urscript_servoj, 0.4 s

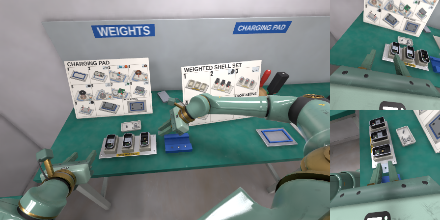R joints 51 64 -68 108 -96 42 -52, 466 -201 90, 29 67 -68, 92 -40 0, 18. L joints 92 37 -126 127 19 -79 -49, 478 96 126, 80 -30 -52, -35 -94 0, 52. Torso joints 337. Base. Head -29 44. Camera 138 -39 577, 63 -34 -70, -48 -88 0
servoj([0.8933, 1.1160, -1.1904, 1.8827, -1.6756, 0.7374, -0.9040]) # right
rq_move(212) # right
servoj([1.6115, 0.6407, -2.1953, 2.2243, 0.3255, -1.3832, -0.8580]) # left
rq_move(135) # left
set_torso([0.337])
set_base([0.000, 0.000, 0.0000])
set_head([-0.4982, 0.7763])

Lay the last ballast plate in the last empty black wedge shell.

servoj([0.9214, 1.0413, -1.2114, 1.8805, -1.7909, 0.7402, -0.7800]) # right
rq_move(255) # right
servoj([1.6115, 0.6411, -2.1955, 2.2243, 0.3247, -1.3823, -0.8580]) # left
set_base([0.000, 0.000, 0.0001])
set_head([-0.4966, 0.7759])
